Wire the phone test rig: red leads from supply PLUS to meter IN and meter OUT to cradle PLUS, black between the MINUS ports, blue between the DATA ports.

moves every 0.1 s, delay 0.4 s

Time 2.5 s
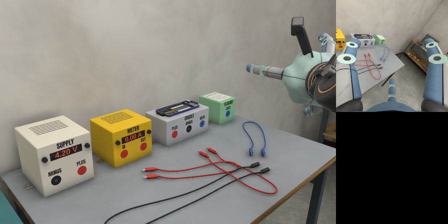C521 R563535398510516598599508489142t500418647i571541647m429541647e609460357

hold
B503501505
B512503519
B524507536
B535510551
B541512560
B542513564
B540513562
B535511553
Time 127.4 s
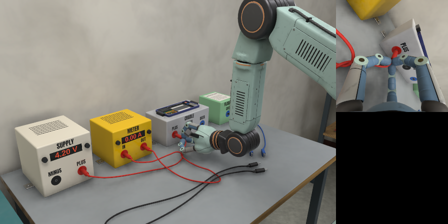C521 R515617496437531571555453569003t500489633i507504633m491504633e559512442

R490501511
R490501512
R490501511
Rm509498497
R495502505t500506498i493497498
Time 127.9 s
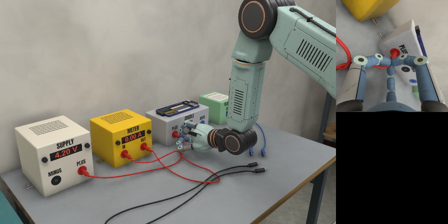C521 R514617497437531571554453569002t500489632i507502631m491502631e559512441

R497502503i492496497m510497496
R499502501t500507497i492496496m511496495
R500502500i491495494m512495493
R501502500t500507495i490495493
R501502500t500508495i489494492m513494491
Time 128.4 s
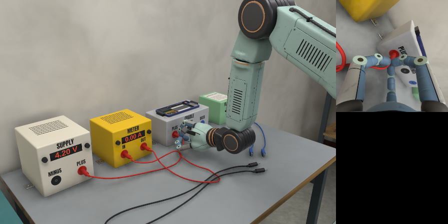C521 R513617498437531571554453569003t500488632i506503631m491503632e558512441

hold
Rt500509494i488494491m514493490
hold
Rt500510493i487493489m515492488
hold
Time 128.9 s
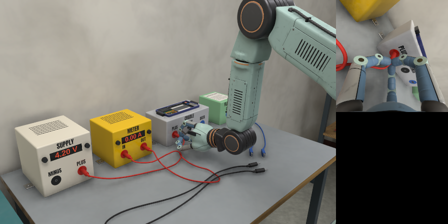C521 R513617498437530571555453569002t500490633i506503633m492504633e559512441

Rt500505495i493496493m509496492
Rt500495498i504503498m498502497
Rt500488500i513508500m490507499
R501501499t500488501i515509501m488508500
Rt500489501i512507502
Rt500495500i505503501m495503501
hold
Rt500499500
R501500499
R503500497t500501500
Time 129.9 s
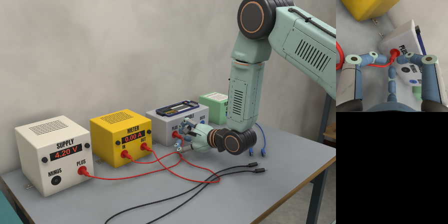C521 R513617498437531571555453569028t500477633i519511632m482511632e559512441

R504499495
R505497493
R506495493t500501500
R506494494
Rt500501500
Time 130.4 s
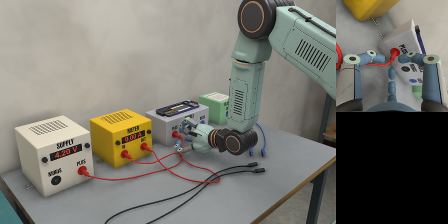C521 R514617497437531571555453569031t500475633i520512633m480512633e559512442

hold
hold
hold
R503489496m501499500
R507478492500501499500t500502499i496498498m504498498
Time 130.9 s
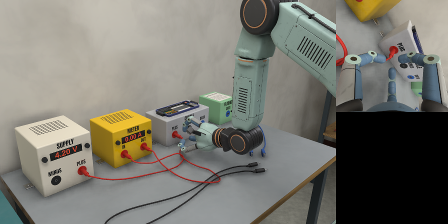C521 R517615494437531571554453569030t500477633i520512633m480512633e560509441

R515472484499508497500t500500499i499500500m500499500
R522472477496516494500t500503499i496498498m504498498
R527481473493521491500t500500501i501500501m499500501
R531493471492524491500
R531501473491525492500
R529503475490526494500
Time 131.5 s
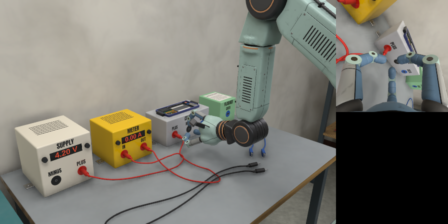C521 R523604488447536577560452564027t500478632i518511632m482510632e561496431

R527504476489527497500
R526504477488528499500
R525503478488529502500
R525504478488531505500
R524504479488531507500
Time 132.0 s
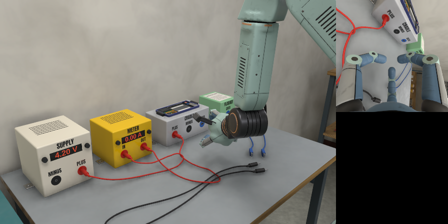C521 R541604474490554583578453540027t500478633i519511633m481510633e557484414

R524504480488530508500
R524504481489529509500
R525506481489529509500
R522511482490526508500
R518517486492522505500
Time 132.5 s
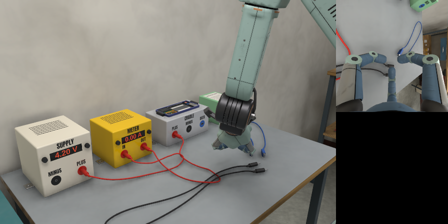C521 R555606462525572565594466501027t500478633i519511633m481510633e561478408

R511520493493515502500
R504520498495508500500
R501513500
R500505500499501500500
hold
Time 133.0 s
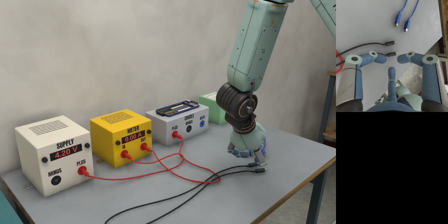C521 R566612453538583540591475467027t500478633i519511633m481510633e564477409

hold
hold
R503502502
R507505505500499500500
R510507508
R511508509500499500500
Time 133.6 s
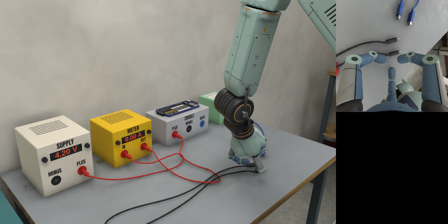C521 R566617453539585535589474464027t500478633i519511633m481510633e561481414

R510507508500499500500
R509506506500499500500
R505507503500499500500
R501508501
R500508501
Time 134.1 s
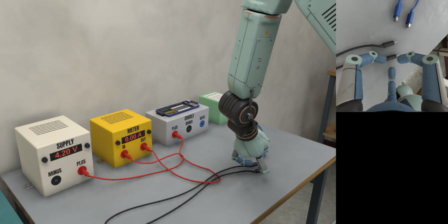C521 R570620456539585536590474465027t500478633i519511633m481510633e562483417

R500507500500501500500
R500504500500505500500
R500501500500510500500
R500500499500515500500
R501501499500517500500
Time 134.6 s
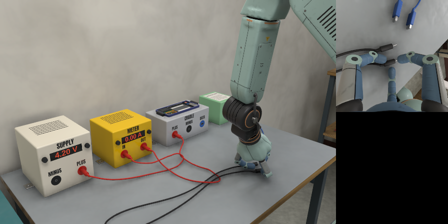C521 R573624458538585536590474466027t500478633i519511633m481510633e561486421

R501501500500515500500
R500501499500513500500
R500502499500508500500
R500503500
Rm499500500
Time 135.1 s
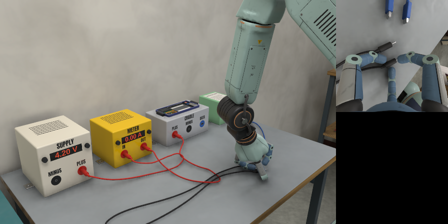C521 R573625457545585527581474448027t500478633i519511633m481510633e560488422

R501503500
hold
hold
Rt500504501i496498500m503497501
R500502500
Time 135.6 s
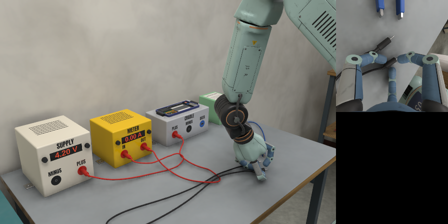C521 R573625457548585522574474438027t500479632i519511633m482511632e560489423

Rt500504501i495498500
R501503500t500504500i495497500m504497500
R501504500t500504500i496497500m504497500
R501505500t500504500i498499500m504497500
Rt500499500i500499500m504497500
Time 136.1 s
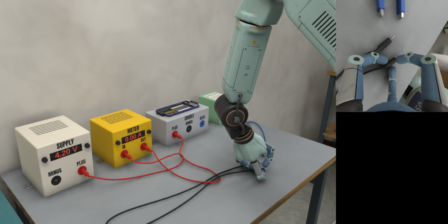C521 R573625457548585522574474438019t500482633i515509633m485510633e560489423

Rt500500499i498499499m501498499
Rt500502498i495497497m503497497
hold
Ri495497498
Ri498499500
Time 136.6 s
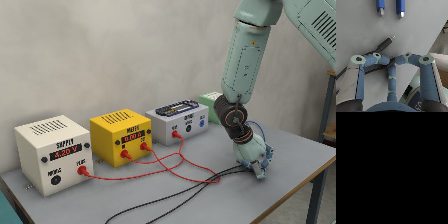C521 R573625456548585522574474438014t500485632i514508632m489508633e559489424

Ri500500502m503496497
hold
R501503500t500503499
R501500500m503495497
R501495500
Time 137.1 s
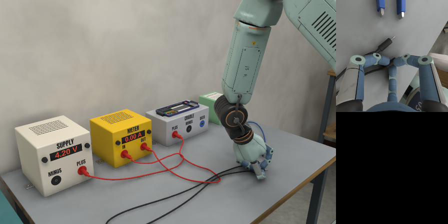C521 R573626457548585522574474438011t500486632i510506629m489508632e559489424

R501490500
R500487500t500503498i499499500m504495496
R500484500
R500483500
R500484500
R500487501
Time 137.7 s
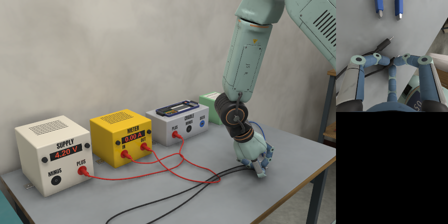C521 R573623457548585522574474438011t500486632i511507631m489507632e561488422

R500493500
R500498500
hold
Ri500501501m504494496
hold
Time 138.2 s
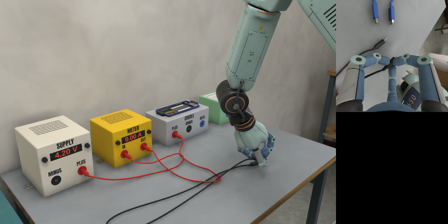C521 R573615457548585522574474438010t500486632i510506631m489507632e565481418

hold
R497499506501492498500
R494497511502484496500
R492496515503477496500
R491495518504472496500
R491495518505469496500t500504498i500499500m505494495
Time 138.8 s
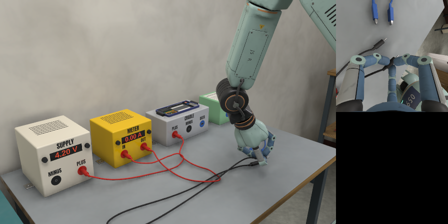C521 R573614457548585523575474439011t500486632i510507632m489507632e565481417

R490496517505468496500
R490496514504470497500t500504497m506493494
R491497511504471498500t500505497i498499499m507493494
R489497508503472499500i499500499m506493494
R485497506503472500500m507493494
